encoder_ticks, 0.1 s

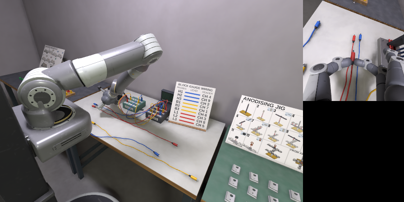R joints 27 71 50 117 -39 5 15, 488 323 64, 2 69 -73, 96 20 21, 5, tips 0 -17 159, 30 95 177, 0 11 161, -30 95 177. Torso joints 850. Camera -100 -551 667, 70 52 -49, 61 -79 4
2356,2855,2613,3382,1608,2110,2214,5,0,-17,159,30,95,177,0,11,161,-30,95,177,850

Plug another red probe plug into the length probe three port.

2351,2823,2614,3387,1588,2127,2249,1,0,-9,154,30,94,177,0,2,155,-30,94,176,850
